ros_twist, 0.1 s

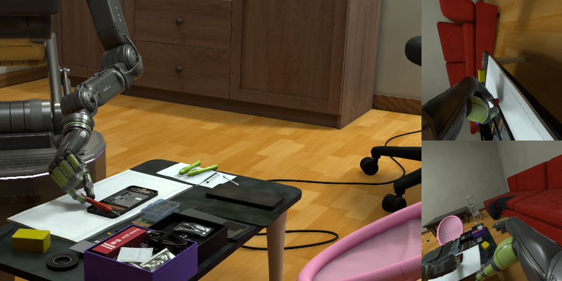R 579 -169 519, 6 86 -50, 97 6 22, 96, tips 15 -12 123, 21 106 124, 4 106 125, -13 107 122, -28 104 102. L 587 155 297, 56 43 -71, -60 80 1, 0, tips 15 -35 125, 16 -55 126, 6 -44 67, -10 -41 59, -21 -40 54. Camera 1878 70 796, -93 25 -28, 25 97 2

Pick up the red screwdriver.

right_twist: {linear: {x: 0.000, y: 0.000, z: 0.000}, angular: {x: 0.00, y: 0.00, z: 0.00}}
right_gripper: {position: 0.096}
right_thumb: {thumb_x: 0.000, thumb_y: 0.000, thumb_z: 0.000}
right_index: {index_x: 0.000, index_y: 0.000, index_z: 0.000}
right_middle: {middle_x: 0.000, middle_y: 0.000, middle_z: 0.000}
right_ring: {ring_x: 0.000, ring_y: 0.000, ring_z: 0.000}
right_little: {little_x: 0.000, little_y: 0.000, little_z: 0.000}
left_twist: {linear: {x: -0.003, y: 0.001, z: -0.010}, angular: {x: 0.00, y: 0.00, z: 0.00}}
left_gripper: {position: 0.000}
left_thumb: {thumb_x: 0.000, thumb_y: 0.000, thumb_z: 0.000}
left_index: {index_x: 0.000, index_y: 0.000, index_z: 0.000}
left_middle: {middle_x: 0.000, middle_y: 0.000, middle_z: 0.000}
left_ring: {ring_x: 0.000, ring_y: 0.000, ring_z: 0.000}
left_little: {little_x: 0.000, little_y: 0.000, little_z: 0.000}
